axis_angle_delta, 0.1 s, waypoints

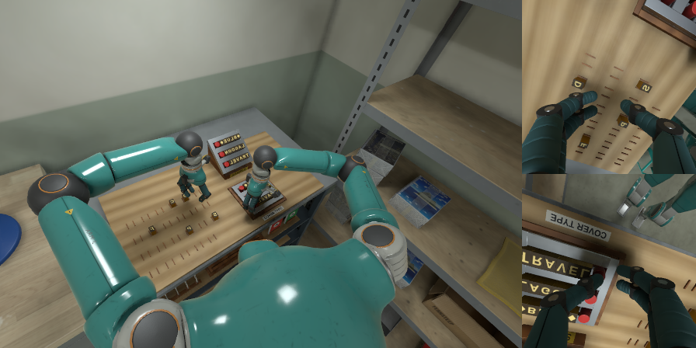R 399 -104 909, -3 5 -100, -61 79 6, 17, tips 0 -16 144, 12 19 147, -12 18 146. L 467 89 951, 0 -1 -100, -80 -60 1, 32, tips 0 25 145, 12 -24 146, -12 -24 147. Base. Camera -44 157 1657, 57 -34 -75, -38 -92 14

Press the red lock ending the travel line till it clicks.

right position: -0.2 0.1 -0.9; rotation: 0.51 0.51 0.69 1.2; gripper: 2.2; thumb: 0.0 -0.5 0.3; index: 0.0 0.0 0.0; middle: 0.0 -0.1 0.0
left position: 0.1 0.0 0.0; rotation: 0.82 0.55 -0.15 0.1; gripper: 3.2; thumb: 0.0 0.0 0.0; index: 0.0 0.1 0.0; middle: 0.0 0.1 -0.1
